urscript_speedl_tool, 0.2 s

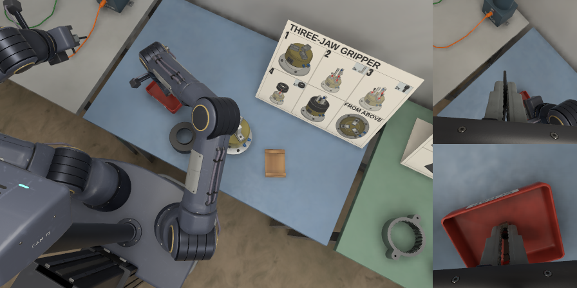R -178 999 472, 0 100 0, -58 0 82, 9. L -371 681 465, 10 77 64, 95 -27 18, 4. Base. Camera 1915, 0 96 26, 100 0 0

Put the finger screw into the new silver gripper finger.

speedl(in_tool([-0.002, -0.001, -0.145, 0.00, 0.00, 0.00]), a=5) # right
rq_move(255) # right
speedl(in_tool([0.000, 0.000, 0.000, 0.00, 0.00, 0.00]), a=5) # left
rq_move(255) # left
set_base([0.000, 0.000, 0.00])
